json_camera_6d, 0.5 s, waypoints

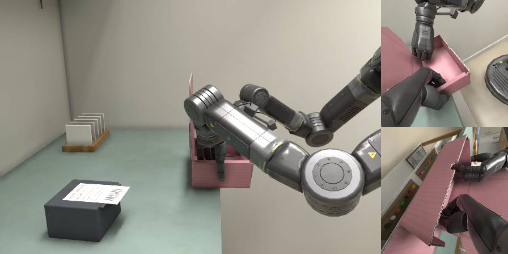R 61 79 1067, -55 64 53, -38 38 -85, 0, tips 14 41 124, 20 54 126, 2 51 124, -12 49 119, -28 51 109. L 79 124 876, 14 98 15, -6 16 -99, 9, tips 16 -39 122, 20 -62 125, 4 -63 125, -12 -63 121, -28 -61 109. Base. Camera 1200, -1 -96 -28
{"right": {"position": [0.061, 0.079, 1.067], "rotation": [0.745, 0.667, -0.033, -0.376, 0.378, -0.846], "gripper": 0.000, "thumb": [0.014, 0.041, 0.124], "index": [0.020, 0.054, 0.126], "middle": [0.002, 0.051, 0.124], "ring": [-0.012, 0.049, 0.119], "little": [-0.028, 0.051, 0.109]}, "left": {"position": [0.079, 0.124, 0.876], "rotation": [0.988, -0.130, -0.080, -0.058, 0.162, -0.985], "gripper": 0.009, "thumb": [0.016, -0.039, 0.122], "index": [0.020, -0.062, 0.125], "middle": [0.004, -0.063, 0.125], "ring": [-0.012, -0.063, 0.121], "little": [-0.028, -0.061, 0.109]}, "base": [0.000, 0.000, 0.000]}

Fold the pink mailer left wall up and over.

{"right": {"position": [0.061, 0.083, 1.068], "rotation": [0.750, 0.660, -0.032, -0.373, 0.383, -0.845], "gripper": 0.000, "thumb": [0.019, 0.078, 0.102], "index": [0.019, 0.030, 0.114], "middle": [0.005, 0.040, 0.118], "ring": [-0.012, 0.048, 0.119], "little": [-0.028, 0.051, 0.109]}, "left": {"position": [0.079, 0.120, 0.876], "rotation": [0.989, -0.124, -0.084, -0.062, 0.174, -0.983], "gripper": 0.001, "thumb": [0.021, -0.070, 0.104], "index": [0.020, -0.041, 0.116], "middle": [0.005, -0.050, 0.119], "ring": [-0.012, -0.060, 0.120], "little": [-0.028, -0.061, 0.109]}, "base": [0.000, 0.000, 0.000]}
